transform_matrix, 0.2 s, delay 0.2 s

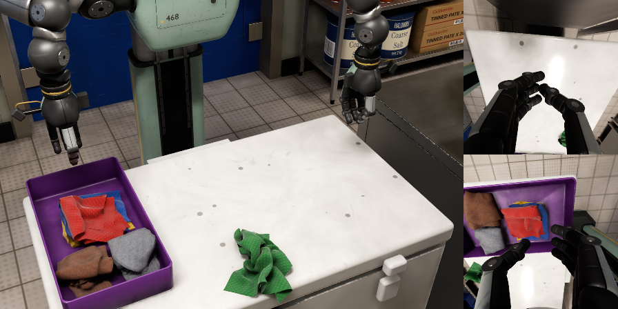R 434 -413 1034, -1 1 -100, -100 0 1, 34, tips 0 -27 145, 23 25 147, 0 25 146, -23 25 147. L 542 270 992, -1 1 -100, 100 -2 -1, 0, tips 0 6 145, 23 -3 146, 0 -9 147, -23 -4 146. Base. Camera 1491 -527 1780, -72 34 -60, 43 90 0
right matrix: 0.000 -1.000 -0.005 0.434 -1.000 0.000 0.006 -0.413 -0.006 0.005 -1.000 1.034; gripper: 0.034; thumb: 0.000 -0.027 0.145; index: 0.023 0.025 0.147; middle: 0.000 0.025 0.146; ring: -0.023 0.025 0.147
left matrix: 0.015 1.000 -0.006 0.542 1.000 -0.015 0.012 0.270 0.012 -0.006 -1.000 0.992; gripper: 0.000; thumb: 0.000 0.006 0.145; index: 0.023 -0.003 0.146; middle: 0.000 -0.009 0.147; ring: -0.023 -0.004 0.146
base: 0.000 0.000 0.000

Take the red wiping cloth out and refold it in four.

right matrix: 0.000 -0.999 -0.042 0.443 -1.000 0.000 0.002 -0.409 -0.002 0.042 -0.999 1.018; gripper: 0.031; thumb: 0.000 -0.024 0.145; index: 0.023 0.023 0.147; middle: 0.000 0.025 0.147; ring: -0.023 0.023 0.147
left matrix: 0.016 1.000 -0.005 0.542 1.000 -0.015 0.011 0.269 0.011 -0.006 -1.000 0.992; thumb: 0.000 0.004 0.144; middle: 0.000 -0.007 0.146
